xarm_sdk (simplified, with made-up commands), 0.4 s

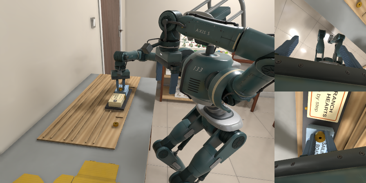R 429 -275 75, 0 0 -100, 100 -2 0, 25. L 357 215 309, 0 0 -100, 0 -100 0, 110. Base. Camera 619 759 560, -25 -87 -43, -96 27 2
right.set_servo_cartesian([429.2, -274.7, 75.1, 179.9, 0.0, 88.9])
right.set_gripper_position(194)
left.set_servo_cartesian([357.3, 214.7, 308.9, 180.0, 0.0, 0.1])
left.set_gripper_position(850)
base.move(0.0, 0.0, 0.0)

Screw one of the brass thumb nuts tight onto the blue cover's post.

right.set_servo_cartesian([429.1, -274.7, 77.0, 179.8, -0.1, 66.3])
right.set_gripper_position(0)
left.set_servo_cartesian([357.1, 214.8, 308.8, 180.0, 0.0, 0.1])
